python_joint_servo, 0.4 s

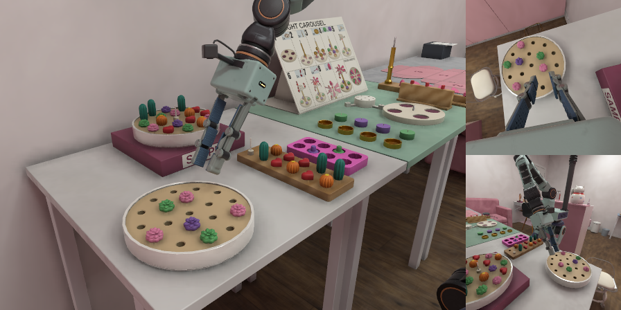R joints 8 56 49 100 -17 24 -55, 484 387 98, 0 56 -83, 100 1 0, 31. Torso joints 334. Camera 3 754 377, 68 -60 -41, -67 -74 -2
arm.servo_j([0.139, 0.970, 0.858, 1.739, -0.300, 0.420, -0.961])
arm.gripper.move(0.031)
torso.move(0.334)

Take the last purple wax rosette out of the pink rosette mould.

arm.servo_j([-0.097, 0.761, 0.608, 1.673, -0.436, 0.800, -0.718])
